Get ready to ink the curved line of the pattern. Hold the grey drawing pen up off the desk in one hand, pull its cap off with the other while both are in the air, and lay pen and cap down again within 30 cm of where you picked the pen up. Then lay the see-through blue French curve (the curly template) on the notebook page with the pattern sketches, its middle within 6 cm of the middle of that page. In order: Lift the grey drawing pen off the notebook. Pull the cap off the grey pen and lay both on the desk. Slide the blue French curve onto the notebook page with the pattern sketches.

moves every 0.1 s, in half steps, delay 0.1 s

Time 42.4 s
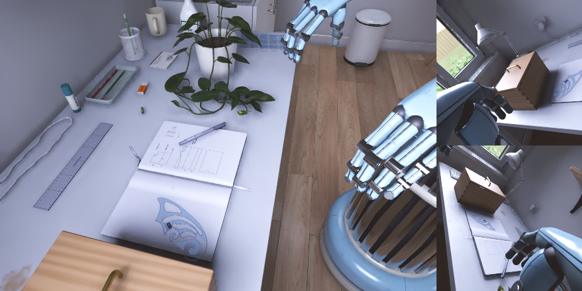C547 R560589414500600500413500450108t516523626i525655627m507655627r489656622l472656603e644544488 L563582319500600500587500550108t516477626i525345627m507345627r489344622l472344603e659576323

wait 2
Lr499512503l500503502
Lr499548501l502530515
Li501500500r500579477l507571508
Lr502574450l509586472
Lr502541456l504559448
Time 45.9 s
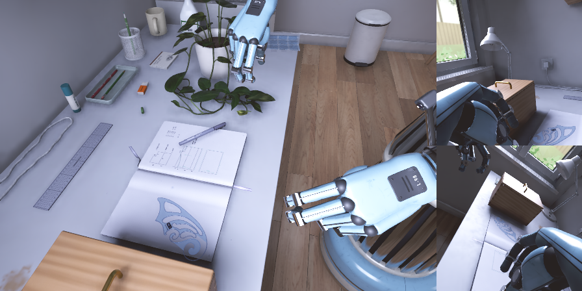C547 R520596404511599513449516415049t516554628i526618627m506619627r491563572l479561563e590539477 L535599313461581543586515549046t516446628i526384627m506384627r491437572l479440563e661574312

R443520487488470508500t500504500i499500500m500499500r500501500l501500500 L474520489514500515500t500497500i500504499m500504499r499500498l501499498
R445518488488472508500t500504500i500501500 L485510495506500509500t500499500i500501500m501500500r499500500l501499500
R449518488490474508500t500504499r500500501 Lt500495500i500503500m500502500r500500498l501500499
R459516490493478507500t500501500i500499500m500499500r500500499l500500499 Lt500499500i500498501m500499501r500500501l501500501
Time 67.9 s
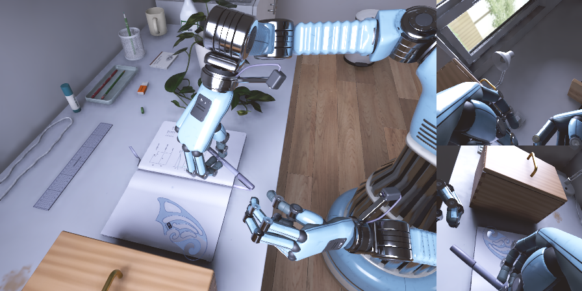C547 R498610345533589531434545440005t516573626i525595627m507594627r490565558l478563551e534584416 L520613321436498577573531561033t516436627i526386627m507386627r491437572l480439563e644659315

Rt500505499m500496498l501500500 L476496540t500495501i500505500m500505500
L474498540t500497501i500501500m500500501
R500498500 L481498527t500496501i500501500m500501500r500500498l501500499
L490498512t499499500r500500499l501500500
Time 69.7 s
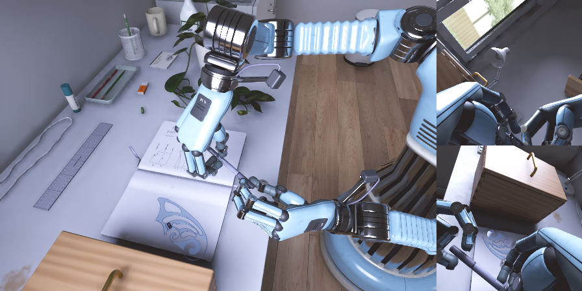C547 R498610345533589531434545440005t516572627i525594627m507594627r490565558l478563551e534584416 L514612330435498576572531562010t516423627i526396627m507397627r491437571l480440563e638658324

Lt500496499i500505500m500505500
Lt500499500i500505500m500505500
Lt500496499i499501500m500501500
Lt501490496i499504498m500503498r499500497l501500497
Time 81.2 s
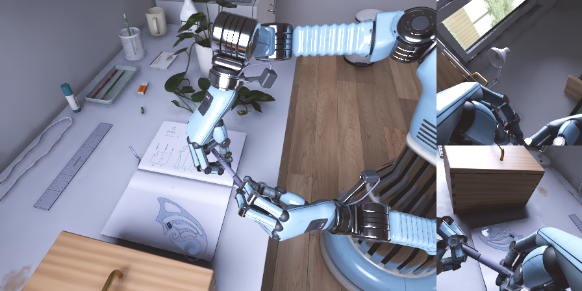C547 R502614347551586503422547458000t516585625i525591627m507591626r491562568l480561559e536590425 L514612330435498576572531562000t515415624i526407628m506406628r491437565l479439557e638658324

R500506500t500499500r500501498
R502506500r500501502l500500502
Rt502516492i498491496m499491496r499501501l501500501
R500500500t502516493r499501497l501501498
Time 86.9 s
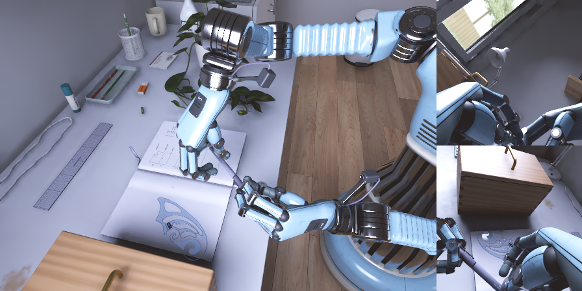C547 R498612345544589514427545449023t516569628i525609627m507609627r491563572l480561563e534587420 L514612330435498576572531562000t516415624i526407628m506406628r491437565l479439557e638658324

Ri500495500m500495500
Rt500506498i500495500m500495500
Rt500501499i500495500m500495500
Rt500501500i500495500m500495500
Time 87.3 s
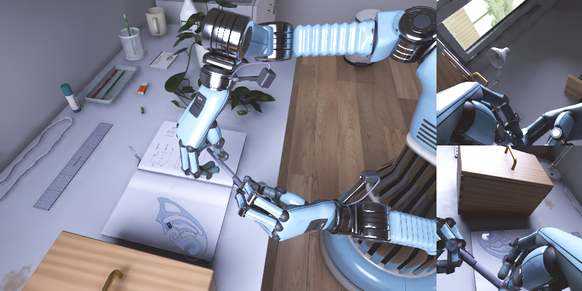C547 R498612345544589514427545449012t516575627i525603627m507603627r491563572l480561563e534587420 L514612330435498576572531562000t516415624i526407628m506406628r491437565l479439557e638658324

Ri500495500m500501500
Ri500501500m500500499
Rt500504498i500500499m500499499r499500499l500500499
Rt500506498i499499499m500497499r499499496l500500496
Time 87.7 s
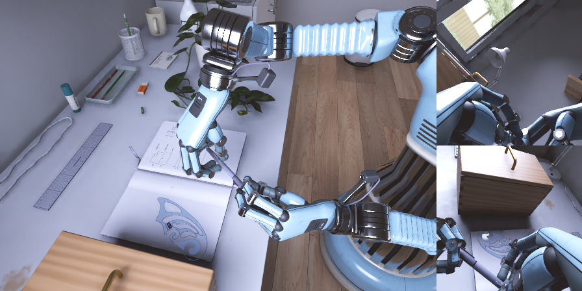C547 R498612345544589514427545449009t516575627i526599628m507601627r491563572l480561563e534587420 L514612330435498576572531562000t516415624i526407628m506406628r491437565l479439557e638658324

Ri499497499m500497500l501500496
Rr500500496l501500496
Rr500500496l501500497 Lm500501500
Rm500497499r500500496l501500497
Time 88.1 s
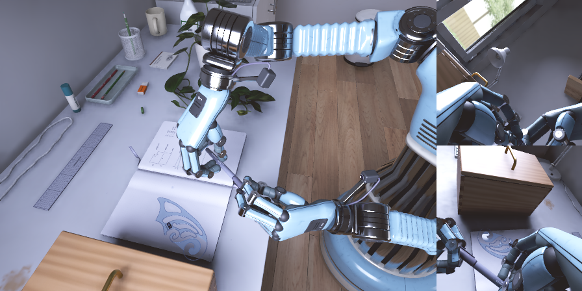C547 R498612345544589514427545449006t516577626i525599627m507600627r490562568l479561559e534587420 L514612330435498576572531562000t516415624i526407628m506406628r491437565l479439557e638658324

Rr500500496l501500497
Rr500500496l501500497
Rr500500496l500500497
hold
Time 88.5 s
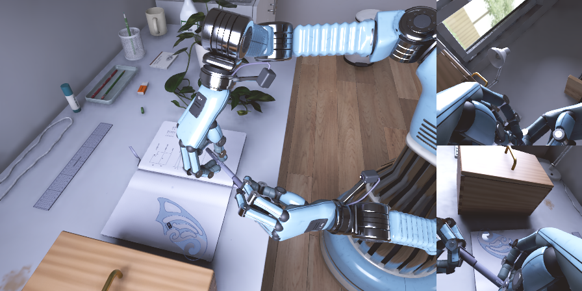C547 R498612345544589514427545449006t516577626i525599627m507599627r491562563l479561555e534587420 L514612330435498576572531562000t516415624i526407628m506406628r491437565l479439557e638658324

Rr499501498l500501497
hold
Rr499502498
Rt501506498i500497499m499496499
Rt501509497i499495499m499495499r500502499
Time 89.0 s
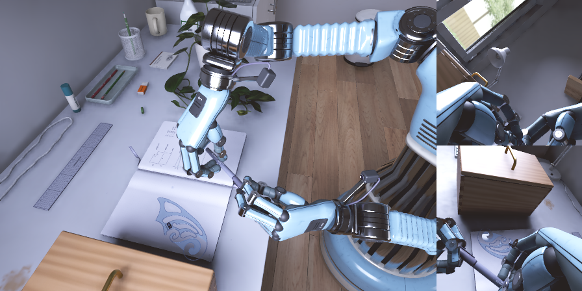C547 R498612345544589514427545449006t516577626i525599627m507599627r490562559l478562551e534587420 L514612330435498576572531562000t516415624i526407628m506406628r491437565l479439557e638658324

hold
Ri499495499m500494498
Rr499501499
hold
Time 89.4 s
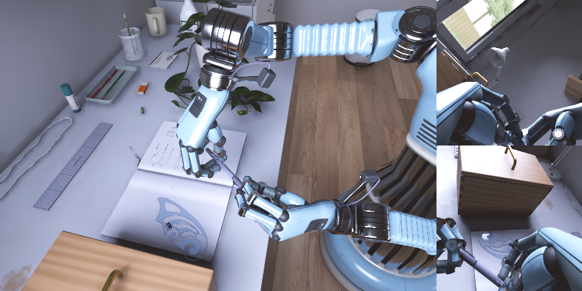C547 R498612345544589514427545449005t516578626i525599627m507599627r491564558l478562551e534587420 L514612330435498576572531562000t516415624i526407628m506406628r491437565l479439557e638658324

hold
Rt501504498i500497499m500497499
Rt500499500i499500500m499500500r501500500
Rt500497500i500502500m500502500
Rt500496500i500504500m500504500
hold
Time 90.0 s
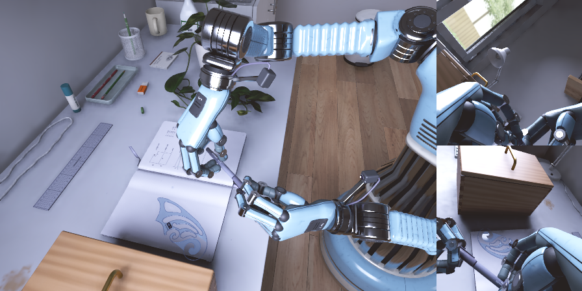C547 R498612345544589514427545449008t516575626i525600627m507600627r491564558l478562551e534587420 L514612330435498576572531562000t516415624i526407628m506406628r491437565l479439557e638658324

Rr499500500
Rt500501500i500502500m500503500r499498503l501499503
Rt500501500i500502500r499499509l500499504
Rr500501507l502497506
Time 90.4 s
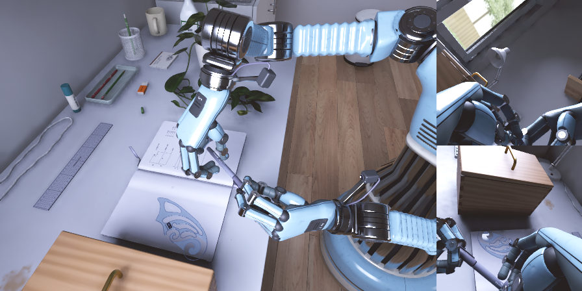C547 R498612345544589514427545449014t516573626i525603627m507603627r491563558l479562552e534587420 L514612330435498576572531562000t516415624i526407628m506406628r491437565l479439557e638658324

Rt500499500r500500504l501499507
Rt500499500r500500503l501501504
Rr500500503l500501504
R502500500l501500502
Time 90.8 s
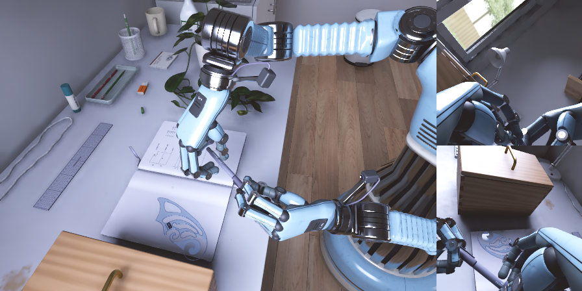C547 R498612345544589514427545449015t516573626i525605627m507605627r491563566l479560559e534587420 L514612330435498576572531562000t516415624i526407628m506406628r491437565l479439557e638658324

R504502503r500500503l501500502
R504504503r500500503
Rl501500501
Rr500500502
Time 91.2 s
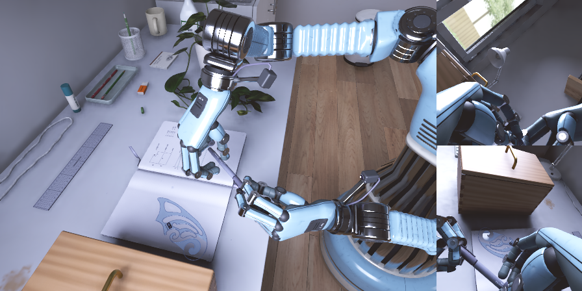C547 R499612346544589514427545449016t516573626i525605627m507605627r491563570l479561562e535588420 L514612330435498576572531562000t516415624i526407628m506406628r491437565l479439557e638658324

hold
hold
Rt500506500i500495500m500495500
hold
Rm500495500
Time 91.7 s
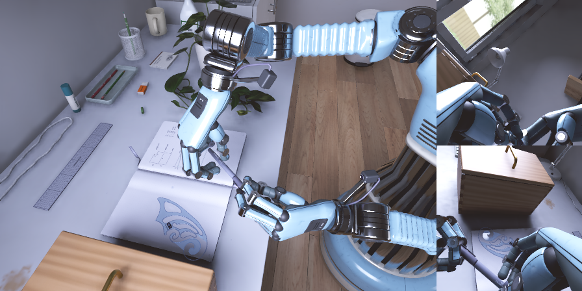C547 R499613346544589514427545449011t516575627i525602627m507603627r491563571l480560563e535588420 L514612330435498576572531562000t516415624i526407628m506406628r491437565l479439557e638658324

Rt500494501i500501500m500495500
Rt500495501i500499500m500499500
Rt500499500i500498499r499500498l500500498
Rt501506497i499493499m499496499r500499496l501500496
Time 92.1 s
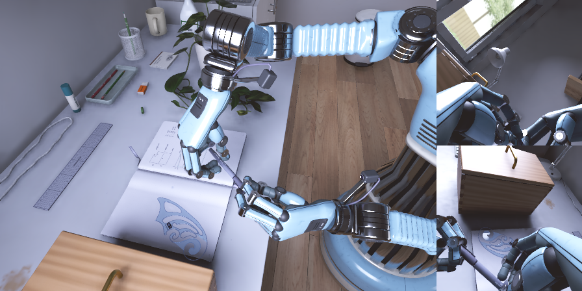C547 R499613346544589514427545449011t516572628i525601627m507599627r491563571l480560563e535588420 L514612330435498576572531562000t516415624i526407628m506406628r491437565l479439557e638658324

hold
Rr500500496l501500496
Rt500505498r500500496l501500497
Rr499500496l501500497
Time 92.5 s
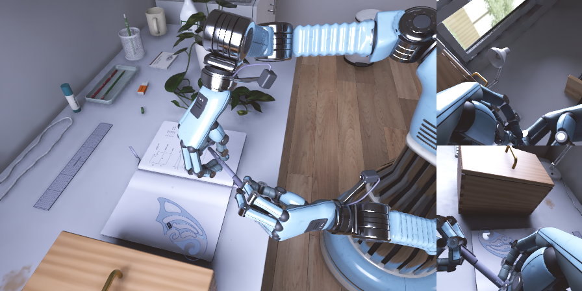C547 R499613346544589514427545449006t516574626i525597627m506597627r491562566l480560558e535588420 L514612330435498576572531562000t516415624i526407628m506406628r491437565l479439557e638658324

Rr499500496l500500497
Rr499500496l500500497
hold
Rr500501497l500501497
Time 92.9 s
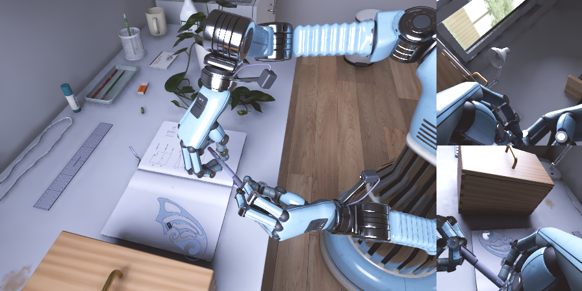C547 R499613346544589514427545449006t516574626i525597627m506597627r491562562l479561554e535588420 L514612330435498576572531562000t516415624i526407628m506406628r491437565l479439557e638658324

hold
hold
Rt501508498i499495499m500495499r499502499
Rt501513495i499492497m500492497
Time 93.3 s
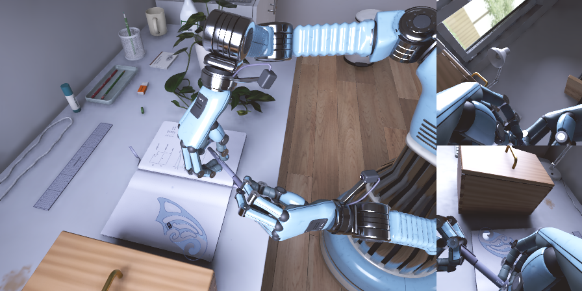C547 R499613346544589514427545449006t516574626i525597627m506597627r491562559l478562552e535588420 L514612330435498576572531562000t516415624i526407628m506406628r491437565l479439557e638658324

Rl501501499
Rt501514494i499491497m499492497r500501499
Rr500501499
Rl500500499
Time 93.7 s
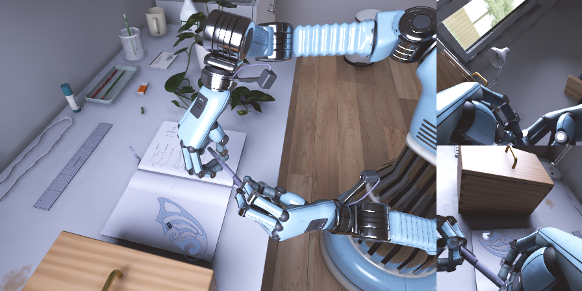C547 R499613346544589514427545449005t516575626i526596627m506596627r490564558l478563551e535588420 L514612330435498576572531562000t516415624i526407628m506406628r491437565l479439557e638658324

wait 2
R500498502 L502500498
R499500508 L503498496
R493502513 L503498494e503500486
R491502517 L505498493m501502499e503500482
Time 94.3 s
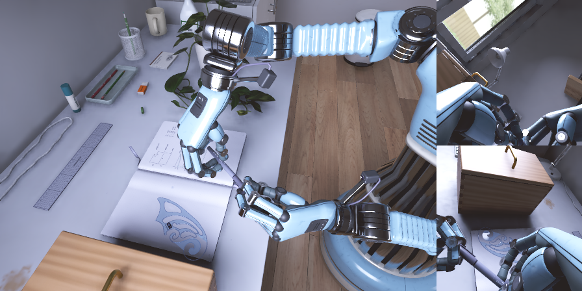C547 R498613346544589514427545449005t516575626i526596627m506596627r490564558l478563551e535588421 L514612330435498576572531562000t516415624i526407628m506406628r491437565l479439557e638658324

R490502519 L505498493
R490502521 L505498493
R490504521 L505498493
R491502517 L505498493m499501499
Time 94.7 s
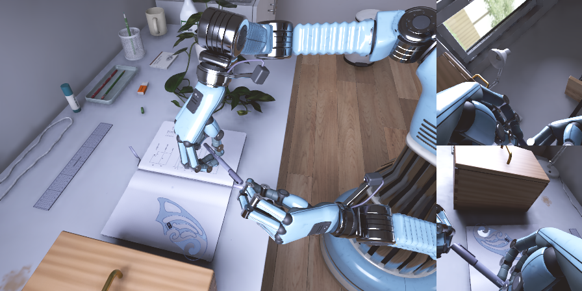C547 R496613350544589514427545449005t516575626i526596627m506597627r490564558l478563551e535588424 L515612328435498576572531562000t516415624i526407628m507406628r491437565l479439557e639658321

hold
R500500502
L500500500
hold
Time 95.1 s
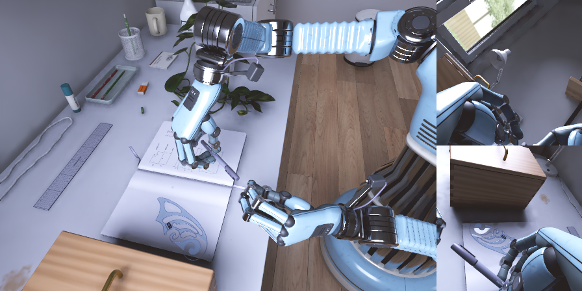C547 R495614352544589514427545449005t516575626i526596627m506597627r490564558l478563551e535588425 L516612327435498576572531562000t516415624i526407628m506406628r491437565l479439557e640658320

hold
hold
R500496502502504500500 L497496504490496500500t500501500i500500499m500499500
R497494504502508500500 L495492507480494500500t499508502i500494500m500493500r500500502l501500502
R497494504502510500500 L492488509474492499500t500512502i500489500m500486500r500501504l500499503
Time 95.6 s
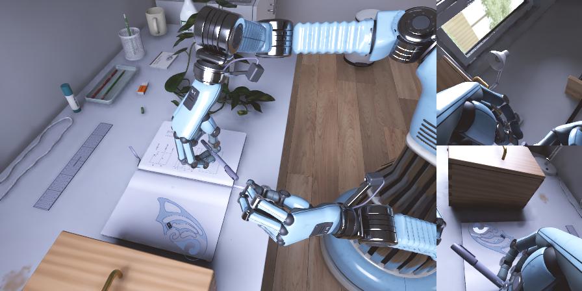C547 R495613353545588514425545451005t516575626i526596627m506597627r490564558l478563551e535588425 L515612327434502575571535562000t516415624i526406627m506405628r491437565l479439557e639658321

R495494505504512503500 L492488511470490498500t500514502i500485500m500485500r500501505l500499504
R495492507504514503500 L490486512467488500500t500510502r500500503l501500502
R495490507504518501500 L489486514465488500500t500510502r500499502l501500502e484494499
R492492509506520501500 L489488516465488500500t500504500r500499502e485494495
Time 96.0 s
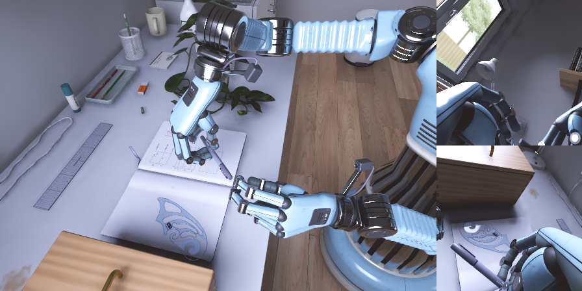C547 R493612354545589511420545460005t516575626i526596627m506597627r490564558l478563551e535587424 L513610329428520567566549557023t515430627i526391628m506390628r491438570l479439561e636657323

R493492507506518501500t502513495i497491497 L490488512465488500500t501500499m501500499l501500502e485494495
R492490509506518501500 L489488514467490500500t501497500e483494493
R493490507506518503500 L489488514467490500500t501498499l501501501e485494495
R493490507506518503500 L489488514465488500500t501499498e483492491
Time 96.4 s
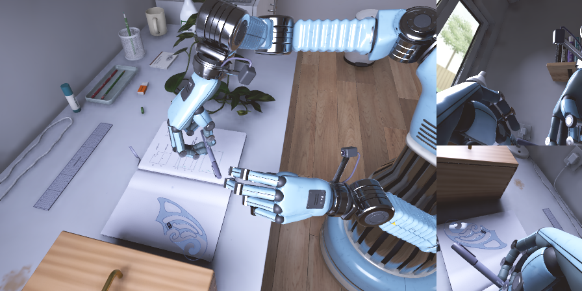C547 R491610356546589508415546474005t516575626i525596627m506596627r490564558l478563551e535585423 L510608332423536553562562548026t516432628i526390627m507389627r491437572l480439563e632656322

R495490507504516501500e498480498 L489486516465488500500e483492491
R495492507504514501500e500476502 L489490514465488500500
R495492507504512503500e500482500 L489490516465490500500
R497494504502510500500e500490498 L489490516465490500500
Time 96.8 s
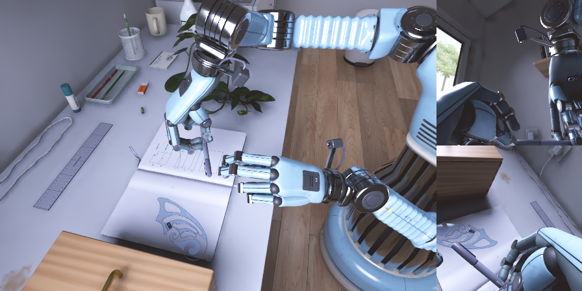C547 R490608357545589506412545486005t516575626i525596627m506596627r490564558l478563551e534581422 L507606335419548534558574535026t516432626i526390627m507389627r491437572l480439563e628654321

R500496502502508500500 L489488516465488500500e480490486
R500498502 L489490514467488500500e478488477
L489490514467490500500e477484469
L489490516465490500500e475478461
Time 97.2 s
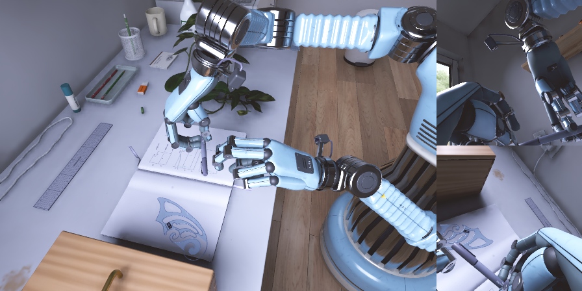C547 R489608357545589505411545491005t516575626i525596627m506596627r490564558l478563551e534579421 L504605337417554513556581520026t516432626i526390627m507389627r491437572l480439563e624652318

L487492516465488500500e472474456
L481498513469490500500e471472462
L476504510476492499500e473474472
L477508504488496500500e479480482
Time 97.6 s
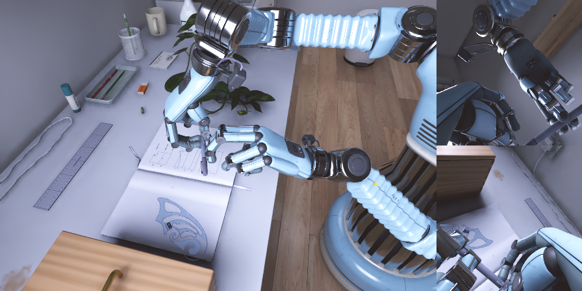C547 R489608357545589505411545491005t516575626i525596627m506596627r490564558l478563551e534579421 L500604339417555492555584504026t516432626i526390627m507389627r491437572l480439563e618646310

L480512500e486488487
L482514497e490490490
L484510497e491490492
L490506500e493490493
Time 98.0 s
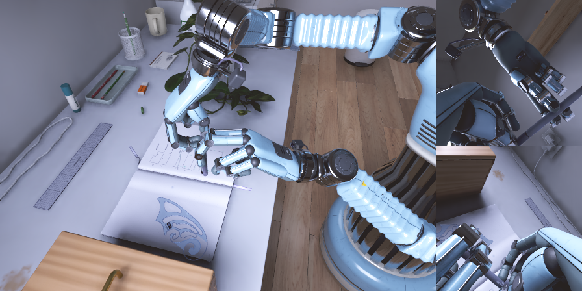C547 R489608357545589505411545491005t516575626i525596627m506596627r490564558l478563551e534579421 L495606339417555489555584502026t516432626i526390627m507389627r491437572l480439563e614643307

L494502501e494492491
L496502499
hold
hold
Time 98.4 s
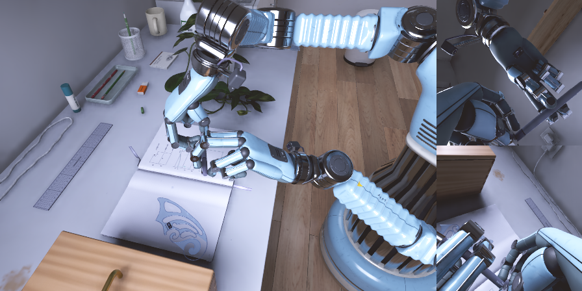C547 R489608357545589505411545491005t516575626i525596627m506596627r490564558l478563551e534579421 L494607339417555490555584502026t516432626i526390627m507389627r491437572l480439563e613641306

hold
Lt500498502i500505500m500505500
L502498500t500496500
Lt500495499i500506500m500505500e496492487
Lt500496499i500506500m500505500
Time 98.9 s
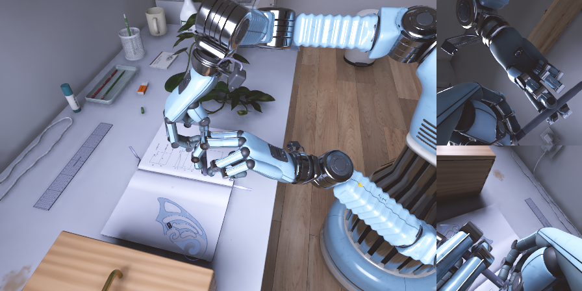C547 R489608357545589505411545491005t516575626i525596627m506596627r490564558l478563551e534579421 L494607339417555490555584502019t516430627i526395628m507394627r491437572l480439563e613641306

Li500506500m500505500
Li499506500m500505500
L502498500i499506500m500505500
Lt499505501i500500499m500505500
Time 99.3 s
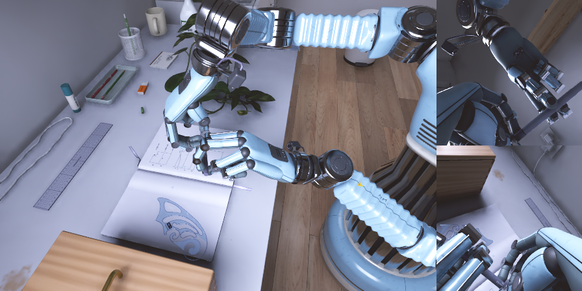C547 R489608357545589505411545491005t516575626i525596627m506596627r490564558l478563551e534579421 L494607339417555490555584502009t517426627i526401628m507400627r491437572l480439563e612640304

Lm500505500
Lt500498500i500501500m499500500
Lt500493498i499503500m499500500r499499499l500500499
Rt501512495i498490496 Lt501491497i499504500m500501499r499500496l501500496
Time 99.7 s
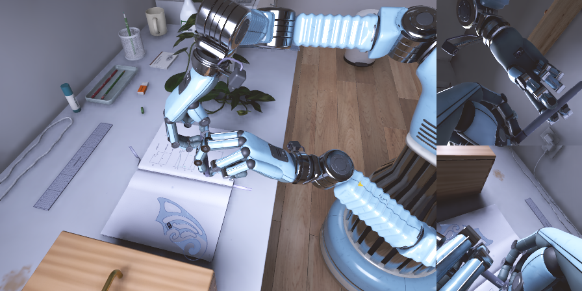C547 R489608357545589505411545491005t516575626i525596627m506596627r490564558l478563551e534579421 L494607339417555490555584502009t516428628i526402627m507403627r491437572l480439563e612640304

Lt501493497i499504499m500503499
Lr500500496l501500496
Lr500500496l501500497
Lt500495499r500500496l501500497
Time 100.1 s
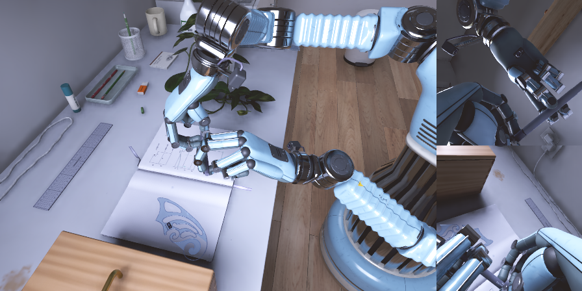C547 R489608357545589505411545491005t515575626i525596626m506596627r490564558l478563551e534579421 L494607339417555490555584502006t516425626i525402627m507403627r491438567l479439558e612640304

Lr500500496l500500497
hold
Lr499500496l500500497
hold
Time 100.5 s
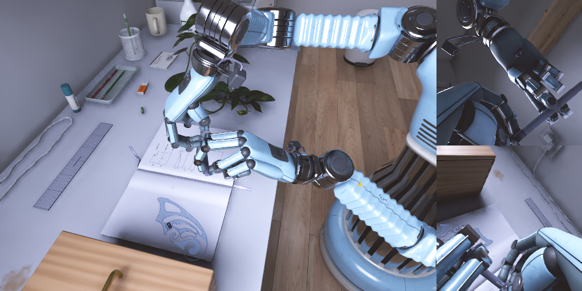C547 R489608357545589505411545491005t515575626i525596626m506596627r490564558l478563551e534579421 L494607339417555490555584502006t516425627i525403627m507403627r491438563l479439555e612640304

Lr499499497l501499497
hold
Lr500498498l500499498
Lt501493498i499505499m500504499r500498499
Lt501489496i499507498m500507498l501500500
Lt501486494i498509497m499508497l501500500
Lt501486494r499499499
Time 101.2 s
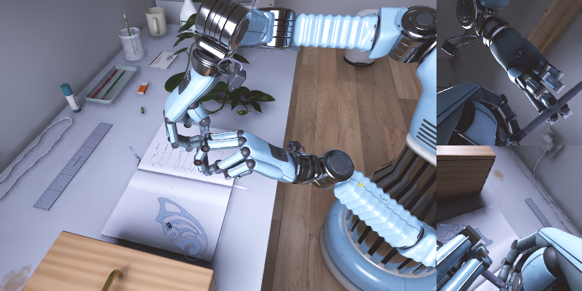C547 R489608357545589505411545491005t515575626i525596626m506596627r490564558l478563551e534579421 L494607339417555490555584502005t516425627i526403627m507403627r491436559l478438552e612640304

Lt501486495i498510497m499509497
Ll500500499
Lt502486495
R502500502 L501500496
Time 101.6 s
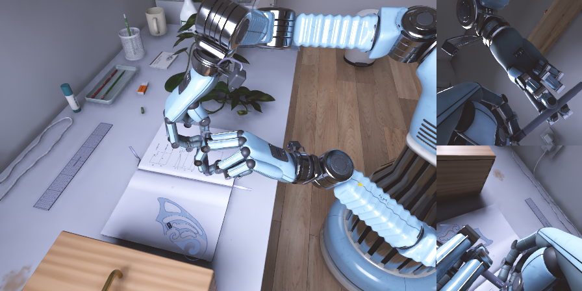C547 R489608357545589505411545491005t515575626i525595626m506596627r490564558l478563551e534579421 L494607339417555490555584502005t516425627i526403627m507404627r490436558l478437551e612640304

R501500506 L501500494e499492484
R498498510 L502500490
R499498514 L503498484
R498500520 L502500478
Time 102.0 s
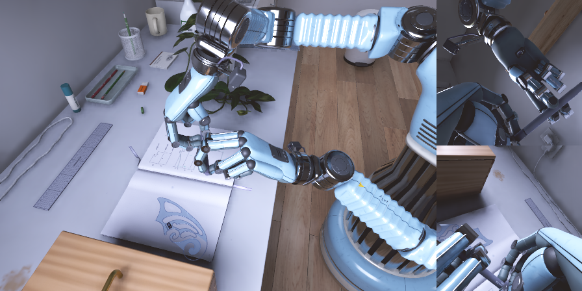C547 R489608358545589505411545490005t516575626i525596626m506596627r490564558l478563551e534579422 L494607339417554491555584501005t517425627i526403627m507404627r490436558l478437551e612639302

R498500524 L503500474
R499500516 L503498482
R499498518 L504498480
R499498518 L503498482
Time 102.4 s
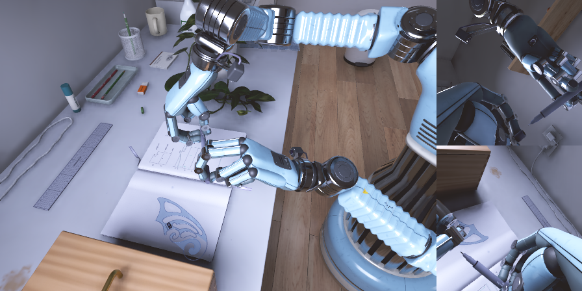C547 R489608362545589505411545491005t515574626i525595626m506596627r490564558l478563551e535579425 L495607334417555490555584502004t516425627i526404627m507404627r490436558l478437551e613639300

R499500516 L503498484
R500502512 L502498488
R500500508 L501500492
hold
